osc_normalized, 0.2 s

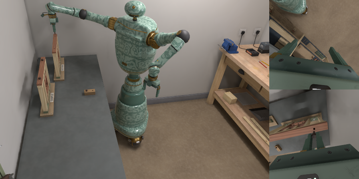R 409 -645 1186, 0 0 -100, -58 -82 0, 15. L 310 422 1007, 0 0 -100, 1 100 0, 110. Base. Camera 1450 1154 2021, -63 -49 -60, -65 75 7

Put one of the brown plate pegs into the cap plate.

[-0.007, 0.000, -0.014, 0.000, 0.000, 0.000, 1.00, 0.000, 0.000, 0.000, 0.000, 0.000, 0.000, -1.00, 0.000, 0.000, 0.000]
